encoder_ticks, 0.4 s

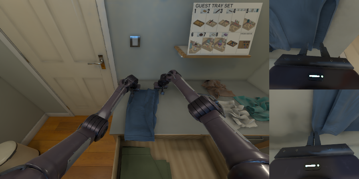R joints 69 14 -52 28 -52 -35 74, 764 -222 828, 43 0 -90, 0 100 0, 2. L joints 50 -8 -23 47 -20 -72 36, 718 5 842, 40 -5 -92, 14 99 0, 40. Torso joints 698. Base. Head 0 43. Camera 141 -1 1414, 73 0 -69, 0 -100 0
2830,2212,1460,2362,1455,1646,2895,2,2620,1952,1784,2578,1823,1229,2456,40,698,0,0,2048,2049,2537

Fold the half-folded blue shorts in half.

2830,2212,1459,2361,1456,1646,2894,0,2640,1944,1772,2529,1840,1262,2450,37,698,0,0,2048,2048,2537
